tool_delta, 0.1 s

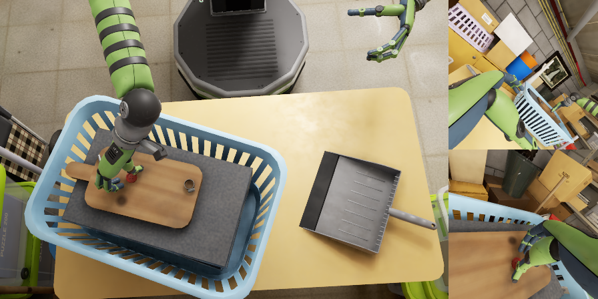R -278 995 266, 0 100 1, -80 0 -60, 45, tips 15 11 146, 23 71 144, 6 71 143. L 299 949 615, -96 13 -26, -25 11 96, 118, tips 15 27 141, 23 -110 144, 6 -110 144. Camera 1242, -5 95 31, 100 5 0

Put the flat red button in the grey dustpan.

R501500509500500500499t500500500i500500500m500500500 L500500500
